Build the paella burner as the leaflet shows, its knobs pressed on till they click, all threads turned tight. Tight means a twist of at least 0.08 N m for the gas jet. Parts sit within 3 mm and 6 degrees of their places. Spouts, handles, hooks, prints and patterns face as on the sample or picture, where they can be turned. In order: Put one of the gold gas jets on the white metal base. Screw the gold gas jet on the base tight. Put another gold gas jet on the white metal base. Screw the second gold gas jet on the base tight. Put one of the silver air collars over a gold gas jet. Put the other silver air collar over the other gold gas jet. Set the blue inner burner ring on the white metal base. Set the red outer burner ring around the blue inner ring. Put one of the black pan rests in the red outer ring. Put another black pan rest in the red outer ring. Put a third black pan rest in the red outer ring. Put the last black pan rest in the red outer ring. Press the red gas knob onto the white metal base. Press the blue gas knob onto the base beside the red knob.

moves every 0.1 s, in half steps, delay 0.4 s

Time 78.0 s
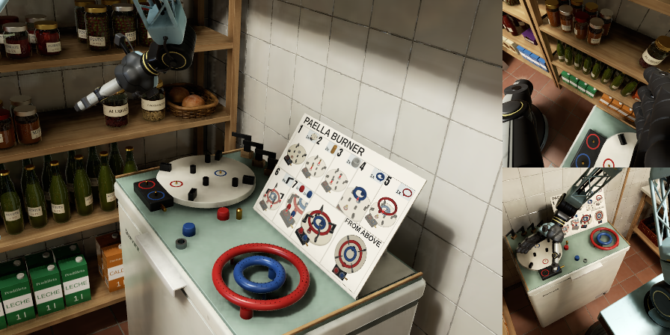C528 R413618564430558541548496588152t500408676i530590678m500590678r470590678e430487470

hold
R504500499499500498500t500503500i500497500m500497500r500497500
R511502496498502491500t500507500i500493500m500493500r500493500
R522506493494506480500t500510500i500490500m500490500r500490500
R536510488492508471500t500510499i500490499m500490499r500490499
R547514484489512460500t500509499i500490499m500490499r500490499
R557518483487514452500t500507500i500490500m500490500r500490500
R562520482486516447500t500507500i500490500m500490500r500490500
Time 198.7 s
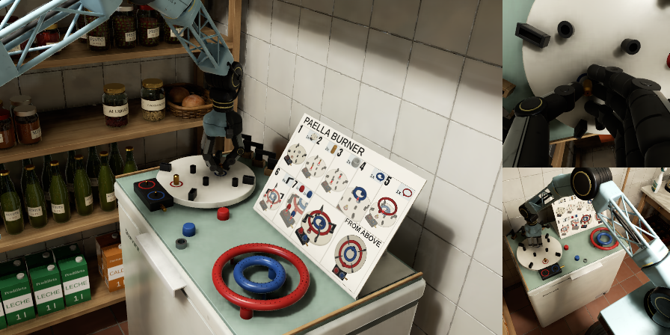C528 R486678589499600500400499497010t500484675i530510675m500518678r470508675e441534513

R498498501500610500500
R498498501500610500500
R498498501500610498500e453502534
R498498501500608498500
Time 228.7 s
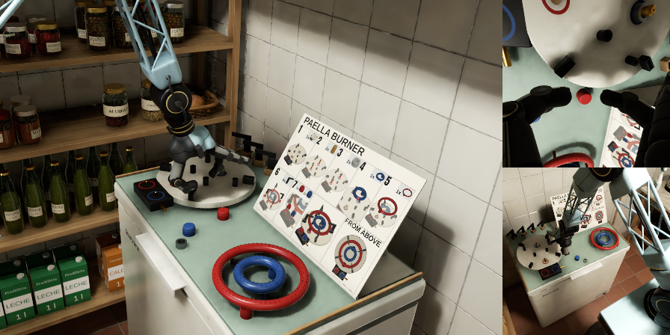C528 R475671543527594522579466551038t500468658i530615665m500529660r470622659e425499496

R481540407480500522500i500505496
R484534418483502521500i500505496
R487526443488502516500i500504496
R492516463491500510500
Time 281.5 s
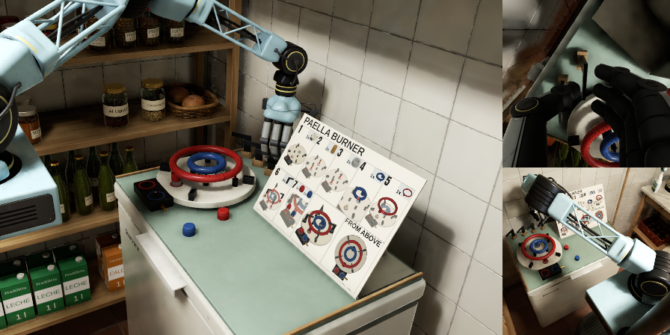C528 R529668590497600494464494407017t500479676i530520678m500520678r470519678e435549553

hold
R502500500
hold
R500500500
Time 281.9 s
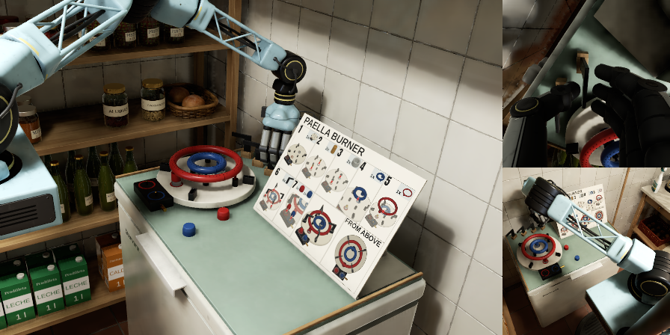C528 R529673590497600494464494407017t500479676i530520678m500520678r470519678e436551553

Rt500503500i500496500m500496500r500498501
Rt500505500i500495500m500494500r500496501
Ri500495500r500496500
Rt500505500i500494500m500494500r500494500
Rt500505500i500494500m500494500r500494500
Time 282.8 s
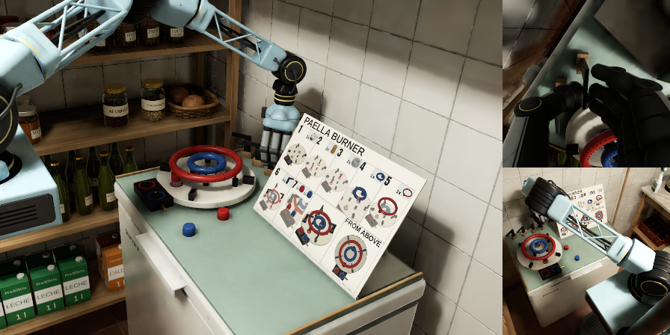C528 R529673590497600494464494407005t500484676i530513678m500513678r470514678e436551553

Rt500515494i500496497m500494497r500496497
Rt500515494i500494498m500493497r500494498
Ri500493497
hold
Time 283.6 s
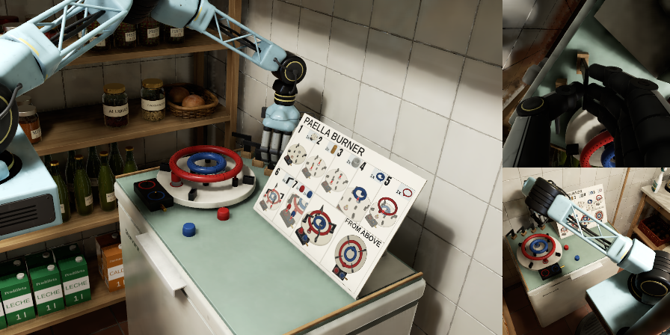C528 R529673590497600494464494407001t500486676i530510678m500510678r470510678e436551553

R500478498
R500472500
R500468500
R500462500e490486500
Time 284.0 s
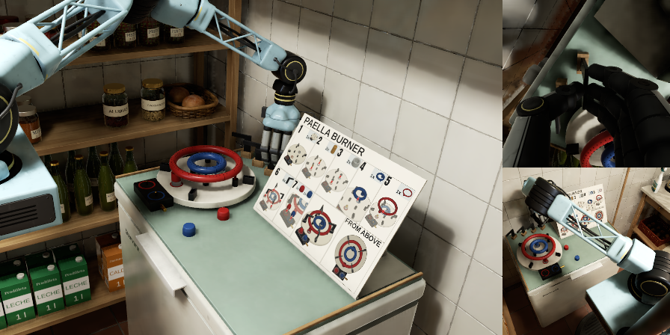C528 R529671590497600494464494407001t500486676i530510678m500510678r470510678e436550553

R500458500
R498462501
R498472500
R500486498
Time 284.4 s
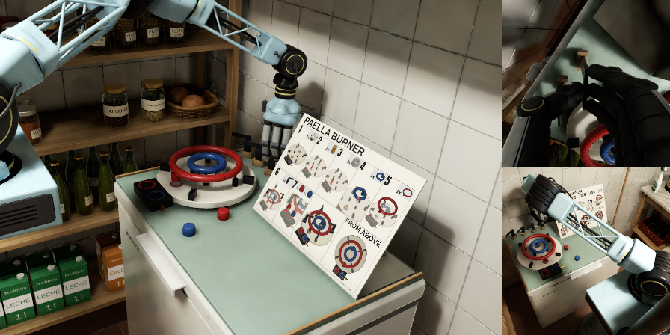C528 R529666590497600494464494407001t500486676i530510678m500510678r470510678e435547552

hold
hold
hold
R498488500
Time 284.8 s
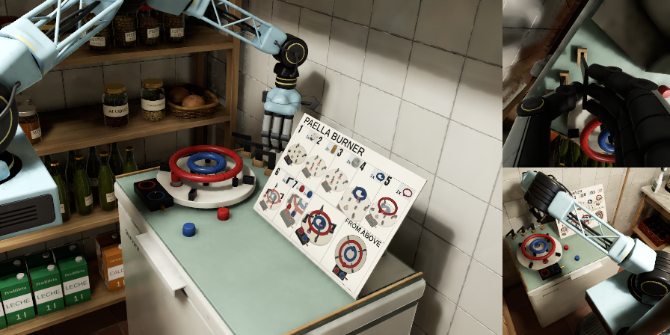C528 R529660590497600494464494407001t500486676i530510678m500510678r470510678e433544552

R498474500
R496450499500496500500
R492436498500490500500
R476434496501472502500
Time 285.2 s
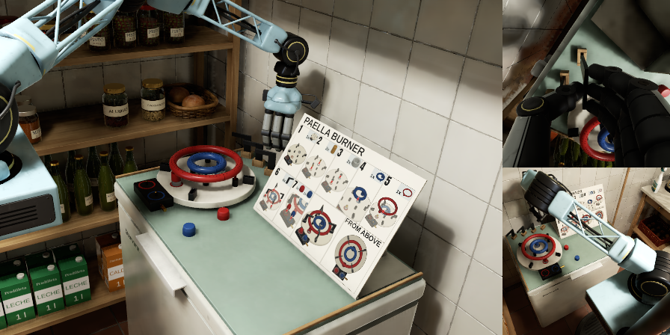C528 R529659590497600494464494407001t500486676i530510678m500510678r470510678e433544552

R460444497501454502500
R442464495503432503500
R429482496506418501500e456430479
R421494494506408501500e456430475
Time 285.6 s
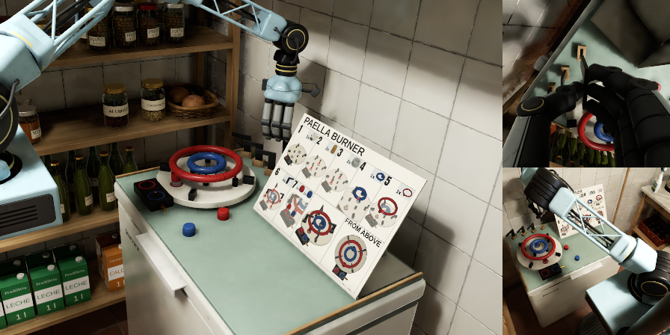C528 R527648590498600495472494404001t500486676i530510678m500510678r470510678e430536550

R419496493506406501500e462432470
R417498495504404501500
R417498493504402499500
R415498494504400499500
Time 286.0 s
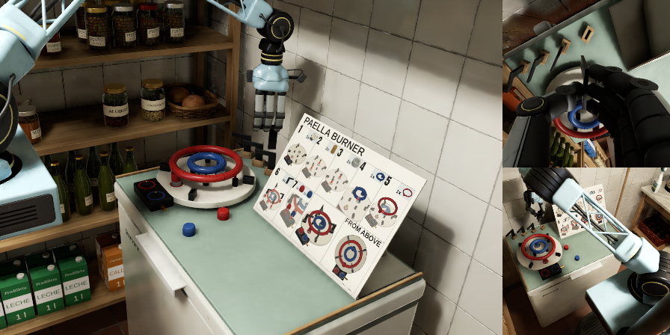C528 R514644589499600498524498403001t500486676i530510678m500510678r470510678e422522545

R415498494504398499500
R415500494505398497500
R415500493505400497500
R415498493503400495500
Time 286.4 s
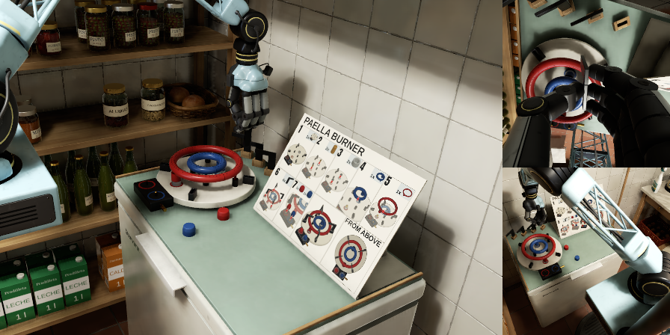C528 R495643587500600501585501447001t500486676i530510678m500510678r470510678e416508537

R415498493503400495500
R415498494503400495500
R415498494502400492500e491464459
R417498495502400490500e488466462
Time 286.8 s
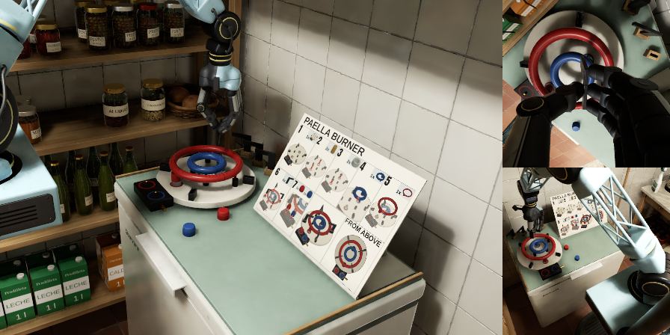C528 R478644586502600505599498515001t500486676i530510678m500510678r470510678e414497527

R415500494502402492500e492470465
R425512495502414492500e502480474
R438528494502426492500e509494490
R456546496501448494500i500494498m500492496r500494497e515510508
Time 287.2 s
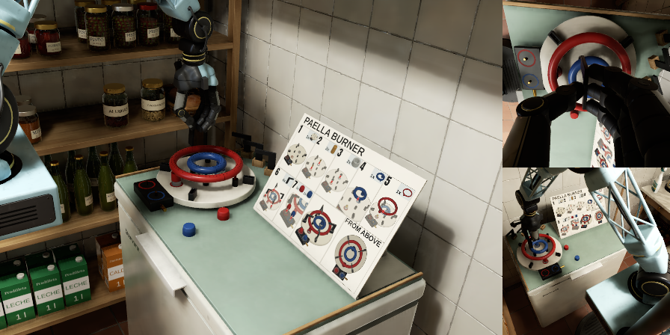C528 R463643585503600508572492569001t500486676i530510678m500510678r470510678e412489519

R472556498500468498500
R488552499500484500500
R496540499
R498522500
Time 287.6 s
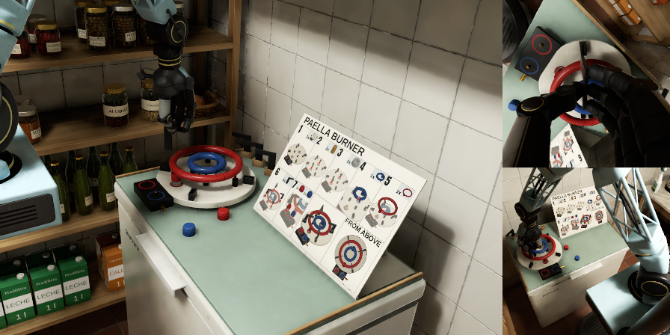C528 R450648584504599511528488595001t500486676i530510678m500510678r470510678e413487516

R500508498
hold
hold
hold
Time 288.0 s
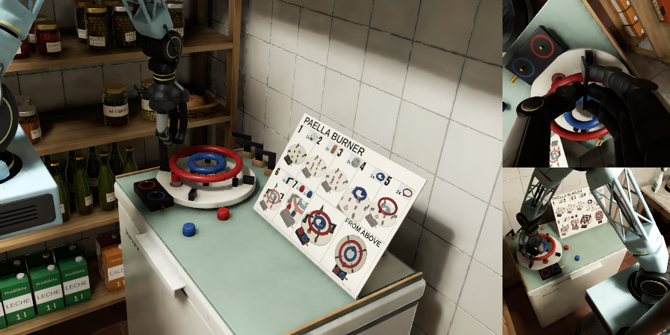C528 R448657584503599511521489597001t500486676i530511678m500510678r470510678e416492520

hold
R501500504
R504502511
R504502517500500502500
R506504520
R505506515500500502500
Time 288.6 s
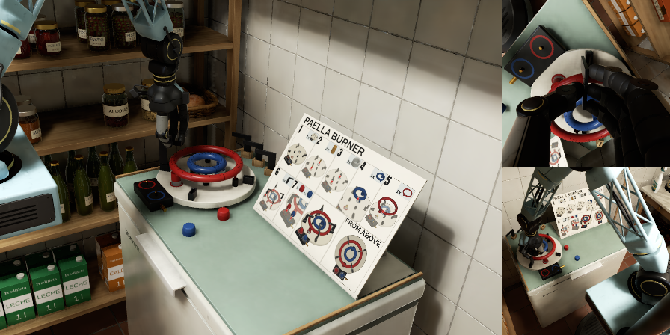C528 R449657584503599511521488597001t500486676i530511678m500510678r470510678e416492520

R502510509
R501512502
R502512500
R500510500
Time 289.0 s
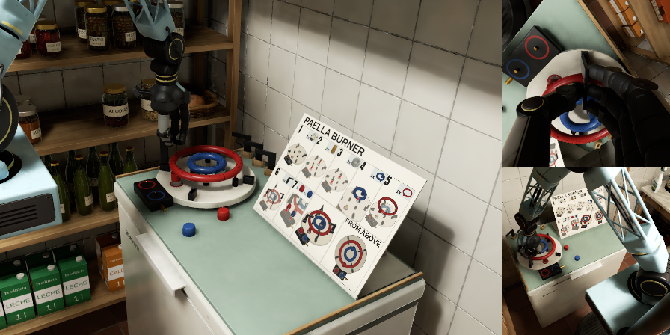C528 R450658588502599511521489597001t500486676i530511678m500510678r470510678e417494522

R500506500
R500502500
R500500500
hold
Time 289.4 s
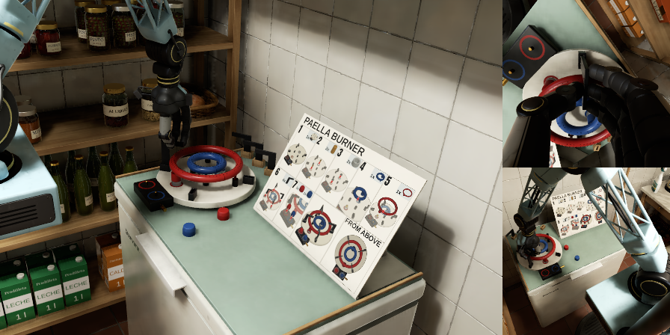C528 R450661588502599511521489597001t500486676i530511678m500510678r470510678e418495524

hold
R500504500
R500510498
R500516500i500493497m500492497r500495498
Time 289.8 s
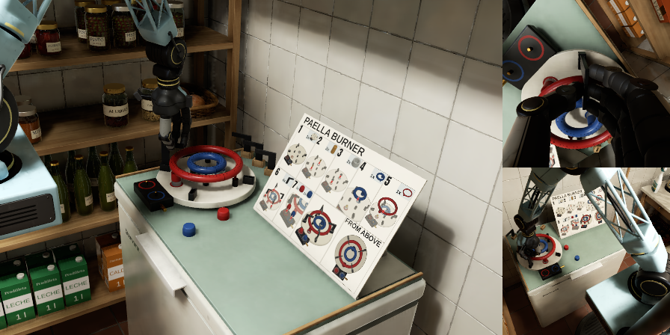C528 R450661588502599511521489597001t500486676i530511678m500510678r470510678e419496524

R500518500
R500514500
R500510498
hold
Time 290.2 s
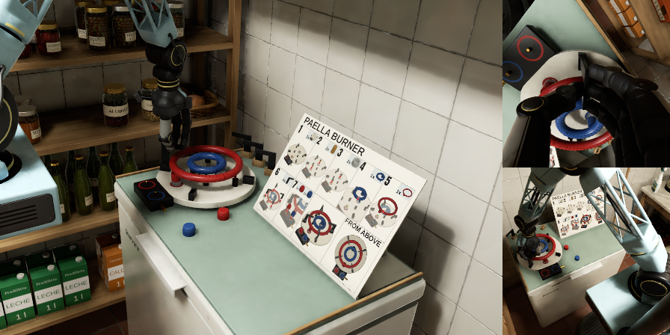C528 R450663588502599511521489597001t500486676i530511678m500510678r470510678e419497525

hold
hold
Rt500510496i500495499m500494498r500496499
Rt500503498i500498499m500498499r500499499
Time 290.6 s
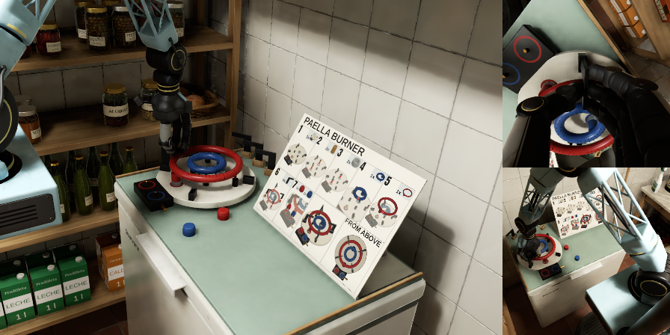C528 R450665588502599511521489597001t500486676i530510678m500510678r470510678e420498526

Rt500499500i500501500m500501500r500501500
hold
Rt500499500i500501500m500501500r500501500
Ri500501500m500501500r500501500
Rt500497500i500503500m500503500r500503500
Rt500493500i500507500m500508500r500507500
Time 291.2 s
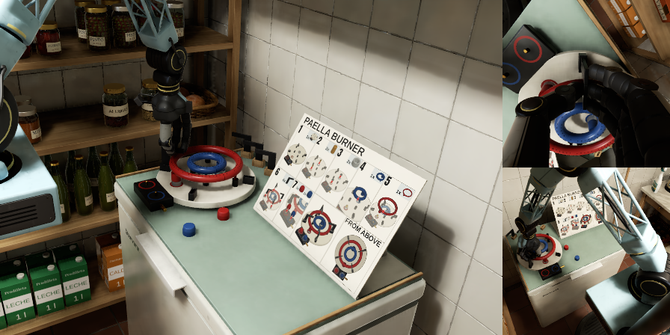C528 R450665588502599511521489597004t500484676i530512678m500512678r470512678e420498526

hold
Rt500497500m500505500
Ri500502500
hold
hold
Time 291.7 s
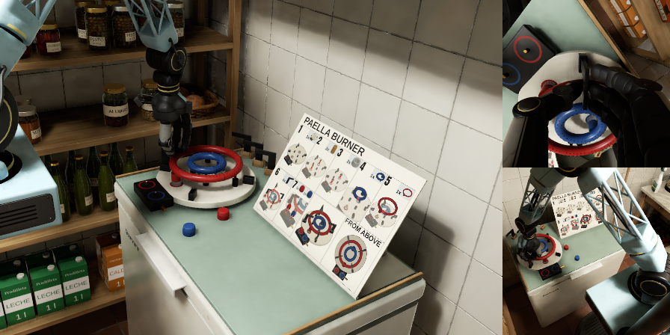C528 R450665588502599511521489597017t500478676i530518678m500519678r470518678e420498526

hold
hold
hold
hold
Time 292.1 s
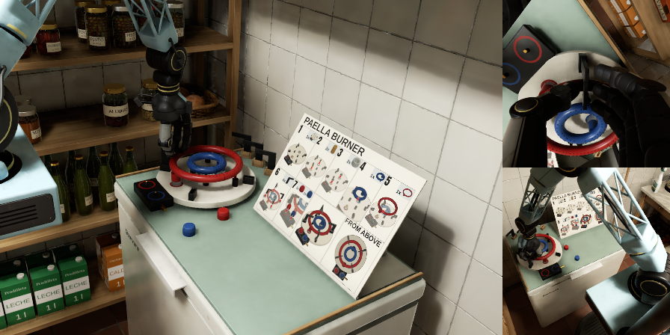C528 R450665588502599511521489597018t500478676i530519678m500520678r470519678e420498526

R500492500
R500482500
R500468500
R498464500
R500466500
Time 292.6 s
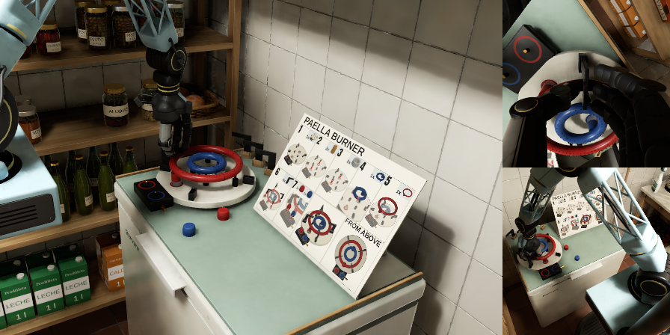C528 R450665588502599511521489597018t500478676i530519678m500520678r470519678e420498526

R500476500
R500486500
R500494500
hold
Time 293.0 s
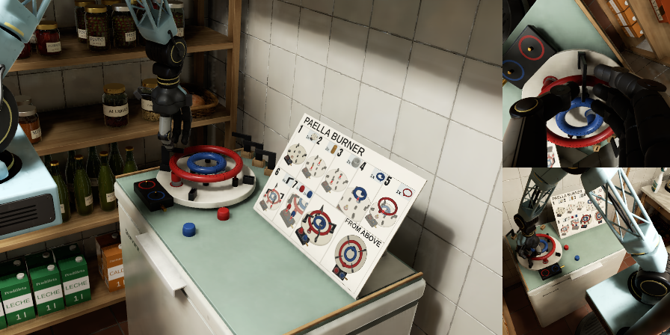C528 R450659588502599511521489597018t500478676i530519678m500520678r470519678e418494523

hold
hold
Rt500499500i500501500r500501500
Rt500490504i500515504m500510503r500515504
Rt500470507i500548505m500533506r500548506
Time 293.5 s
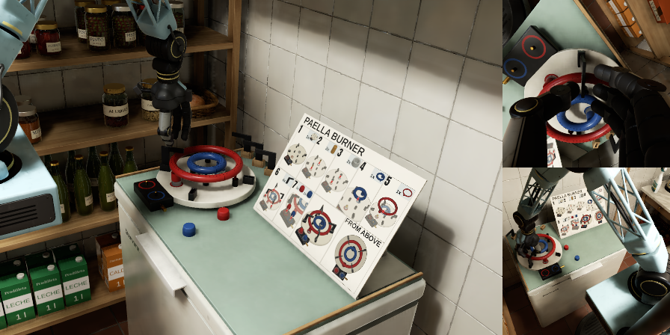C528 R450657588502599511521489597018t500478676i530519678m500520678r470519678e417493522

Rt500444504i500579494m500554503r500579494
Rt500444498i500583477m500557496r500583477
Rt500456493i500557475m500539493r500556475
Rt500475493
Rt500487495i500511491m500507498r500511491
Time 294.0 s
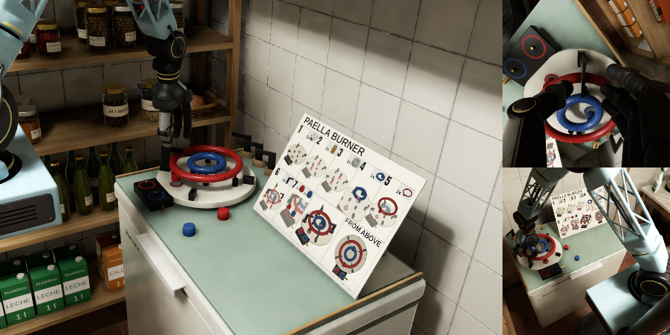C528 R450657588502599511521489597097t500441684i530582681m500562685r470582681e417493522

Rt500495497
R500500500500498500500t500500499m500498500r500503497
R506500501498492500500t500504500m500494500
R516500502497482497500t500508500m500491500
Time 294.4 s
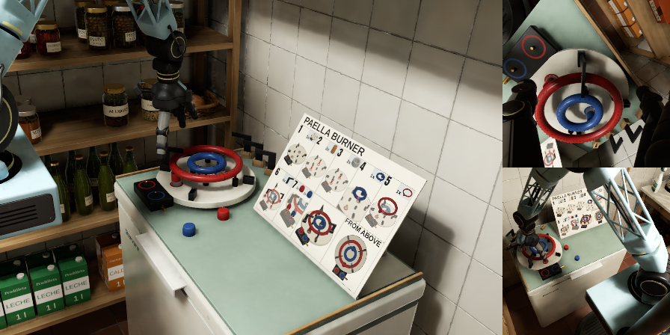C528 R450657588502599511521489597152t500409677i530622659m500589678r470622660e417493522

R532500505495464495500t500510500m500490500
R545500509494448492500t500510499m500490499
R561502512492434490500t500509499m500490499
R569502514491426488500t500507500m500490500
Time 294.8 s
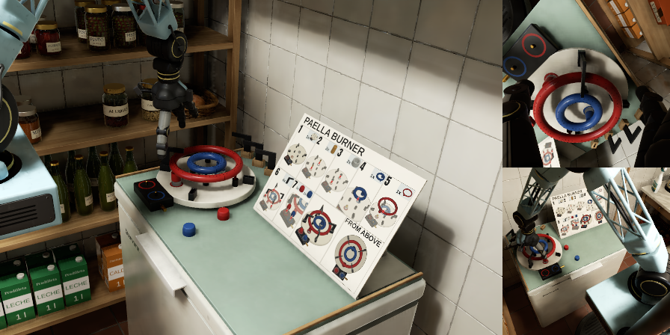C528 R451657589502599510516490598147t500413676i530624657m500584679r470624657e418494522

R571502514488422489500t500507500m500490500
R571500514486420489500t500507500m500489500e542528506
R571502514486420491500t500508500m500489500e542530506
R570502516485420492500t500508500m500489500
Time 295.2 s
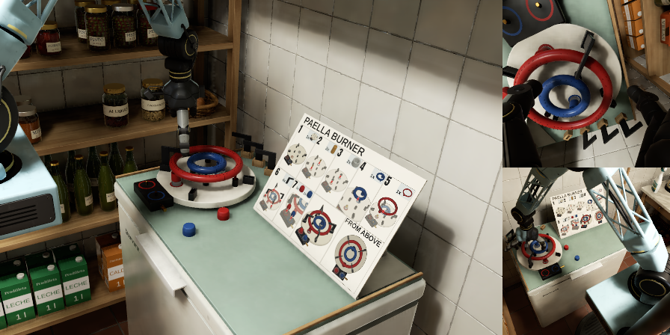C528 R462657591505600506473496596123t500424676i530624657m500570678r470625657e426497522

R570502516485422492500t500508500m500489500
R573502515485422494500t500508500m500489500
R569504514483422494500t500509499m500489500
R571502514482420496500t500509499m500489500
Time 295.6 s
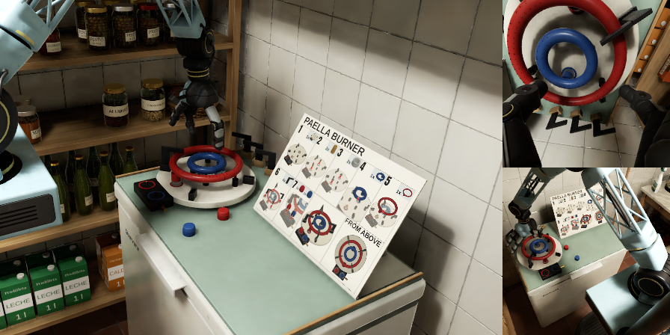C528 R478658594510600500421508561098t500433676i530624657m500555678r470625657e436503523

R571504514480420497500t500510500m500488500
R573502515480422497500t500509500m500488500
R570502516480422499500t500510500m500488500
R568502516480422499500t500511500m500488500
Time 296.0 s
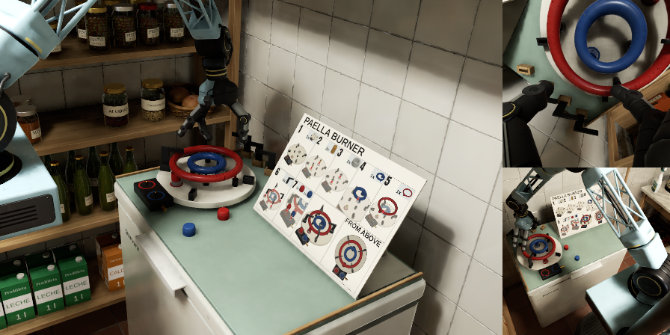C528 R490658597514599495402514516078t500442676i530624657m500544678r470625657e446511523

R569502514477422501500t500512500m500489500
R571504514477422503500t500512500m500495500
R568506516477424503500t500512500m500495500
R565510513479430503500t500512500m500496500
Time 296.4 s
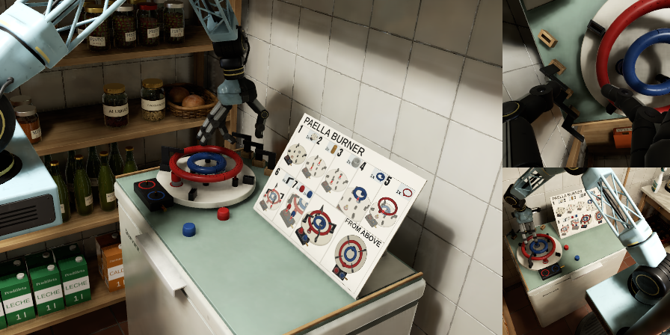C528 R504658600518598490409513461053t500453676i530624657m500529678r470625657e456520522

R551516510481442504500t500512500
R539520507485456503500t500512500
R521522507492474500500t500505498i500498502m500489496r500498502
R511518505496488499500t500501500i500501500m500499500r500501500
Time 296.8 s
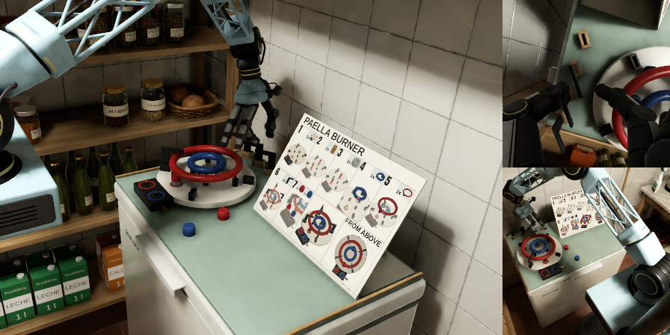C528 R518660603522596485441501419032t500466676i530624657m500522678r470625657e464531523

R502512500t500502500m500502501
Rt500505499i500499501m500496499r500499501
Rt500514495i500496504m500480491r500495504
Rt500501501i500501499m500503501r500501499
